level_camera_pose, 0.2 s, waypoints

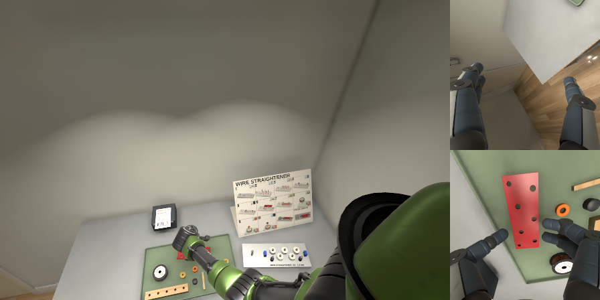R -149 989 471, 1 100 0, -1 0 -100, 50, tips 0 -34 132, 12 33 134, -12 33 133. L -426 735 90, -48 67 56, 44 74 -51, 126, tips 0 75 145, 12 -74 147, -12 -74 147. Base. Camera 1838, 0 63 77, 100 0 0
R463747368501600500499500400050t500500500i500500500m500500500 L393684272452567556544574449126t500500500i500500500m500500500 B500500500

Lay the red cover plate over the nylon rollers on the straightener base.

R463748368500600500499500400043t500503499i500498499m500498500 L394684272
